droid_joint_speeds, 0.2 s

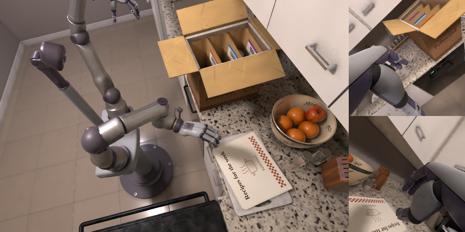R joints -25 15 106 70 -63 -70, 567 -254 212, 60 -35 -72, 62 -36 70, 42, tips 17 22 137, 25 80 138, 6 80 138, -15 81 134. L joints -30 -14 57 -35 107 4, 236 413 434, 0 0 -100, -100 0 0, 106, tips 17 12 136, 28 -115 137, 5 -116 138, -18 -116 134. Camera 462 -597 1010, -5 53 -85, 99 -10 -12

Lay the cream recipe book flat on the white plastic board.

done
